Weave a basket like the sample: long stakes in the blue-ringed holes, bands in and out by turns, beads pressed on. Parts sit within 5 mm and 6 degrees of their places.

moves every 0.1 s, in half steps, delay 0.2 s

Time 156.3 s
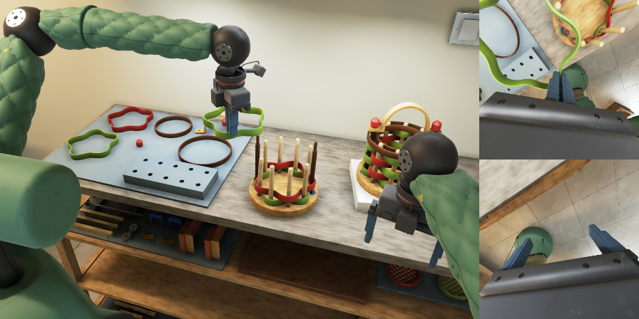C535 R573650388499600499584500446110e585643273 L495628465500600500540500409003e369573497

L598492451499514497500e614506471
L575498461499512497500e592510479
L550508475501508498500e568514487
L525512487e541514496
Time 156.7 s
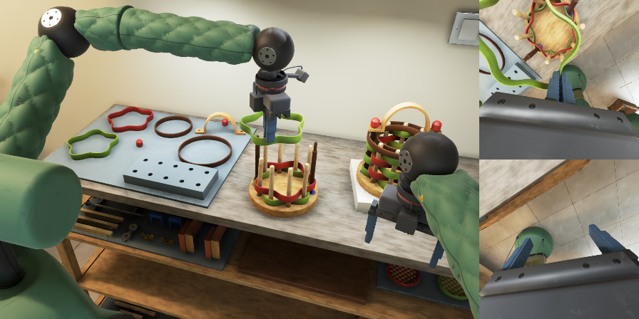C535 R573650388499600499584500446110e585643273 L516627455499600500531500405003e392572491

L505512496e523512501
Le512510503
L496500500
hold
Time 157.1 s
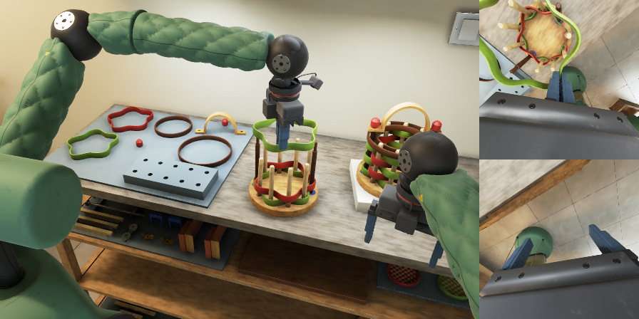C535 R573649388499600499584500446110e585643274 L521630453500600501528501404003e399573489

L498498499
hold
hold
L494496501
hold
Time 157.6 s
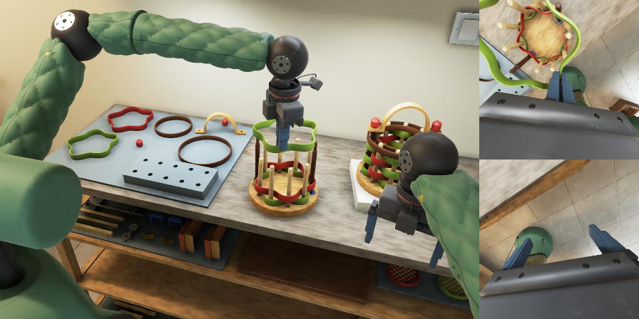C535 R573650388499600499584500446110e585643273 L521630452500600501528501404003e400573489

L494498501
hold
hold
hold
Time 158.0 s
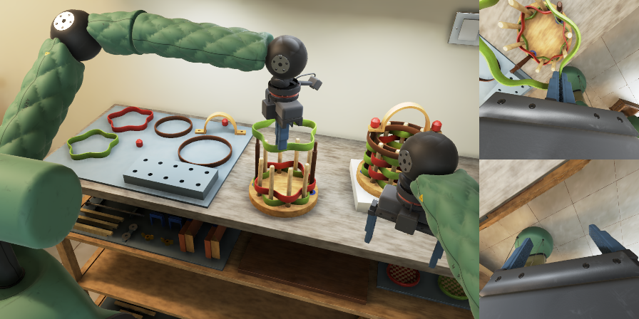C535 R573649388499600499584500446110e585643273 L521630453500600501528500404003e399573490

L498504499
L500512500
L502522501
L503526499
L501528498e518516505
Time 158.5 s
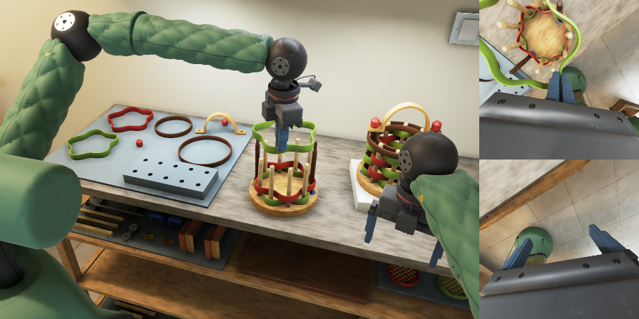C535 R573649388499600499584500446110e585643273 L521631453500600501528501404003e400574490

L498528499e517514504
L497530498e516516505
L497528498e515518507
L498526499e515518507
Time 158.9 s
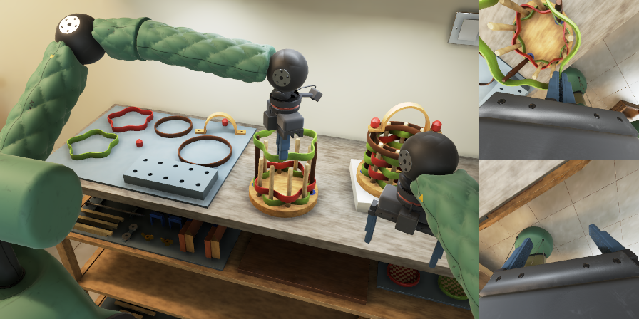C535 R573650388499600499584500446110e585643273 L522638453500600501528501404003e401576491

L497518501e516516505
L498510499e514512504
Le509510504
hold
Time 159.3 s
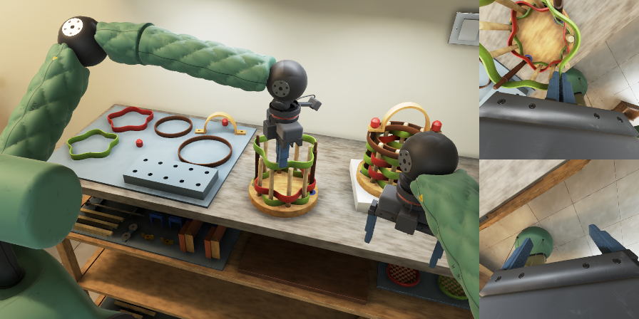C535 R573649388499600499584500446110e585643274 L522643453500600501528501404004e402578492

L496500500
L496498500
L497490498
L498480499
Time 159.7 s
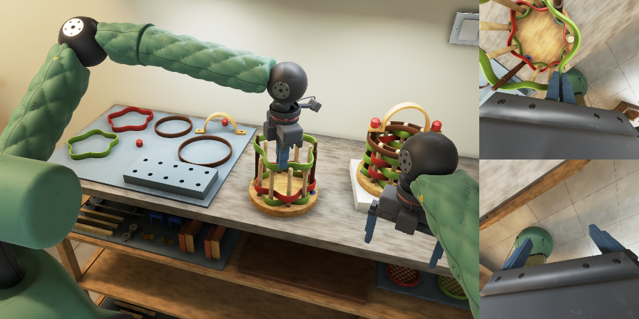C535 R573650388499600499584500446110e585643273 L522644453500600501528501404004e402578492

L498470499
L497464501
L496462500e508494491
L497462498e508492491
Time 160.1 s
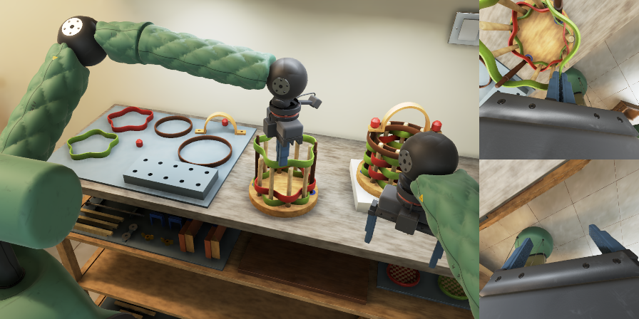C535 R573650388499600499584500446110e585643273 L522641453500600501528500404004e401577492

L497464498e510494492
L498466499e510496492
L497474501e510500495
L497480501e511502498
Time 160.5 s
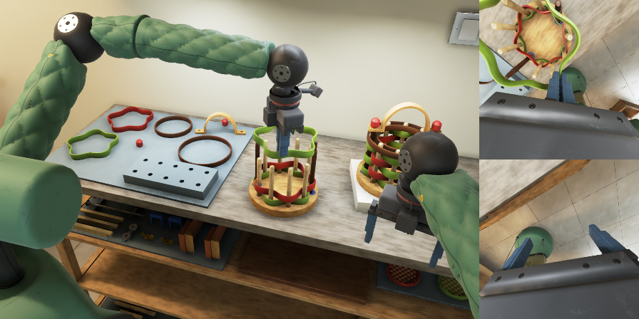C535 R573649388499600499584500446110e585643273 L522633453500600501528500404003e400574490

Le513504499
hold
hold
hold
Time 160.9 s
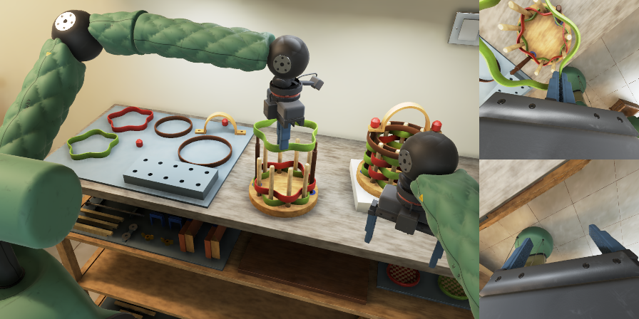C535 R573649388499600499584500446110e585643273 L522630453500600500528500404003e400573489

L497504498499500497500
L494512498499502494500
L494520498499502494500
L496526500499500494500
L499530497e512516508
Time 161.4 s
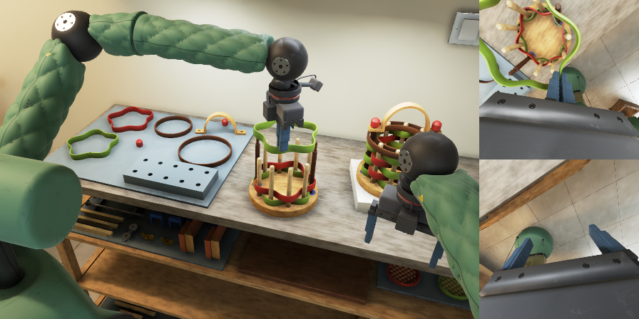C535 R573649388499600499584500446110e585643274 L521631453502600500528500404003e399574490

L499532497e516514505
L499530497e517516506
L498530499e516518508
L497524501e515518507
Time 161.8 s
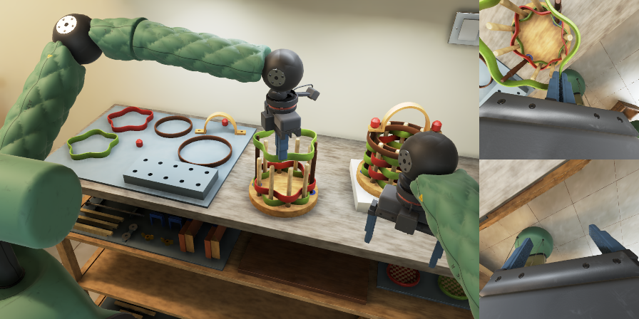C535 R573649388499600499584500446110e585643273 L521638453504600500528499404003e399576492

L496518500e514516504
L496508500e513512501
Le513508501
L498496499
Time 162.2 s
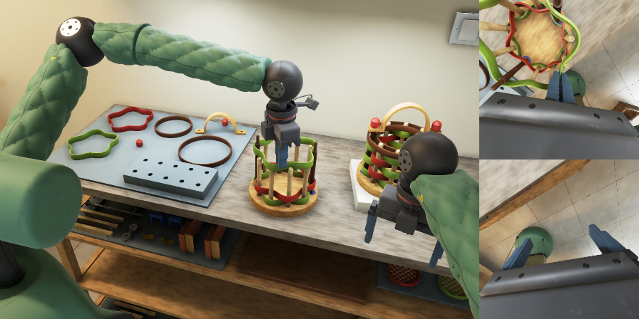C535 R573650388499600499584500446110e585643273 L521643452504600499528498404003e400578494

hold
hold
hold
hold
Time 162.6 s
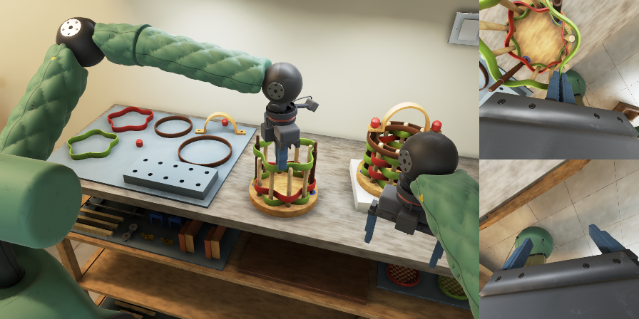C535 R573650388499600499584500446110e585643273 L521644452504600500528499404003e400578494

L498496499
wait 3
L497506501
L497518501
L498536499
L497550498e519524507
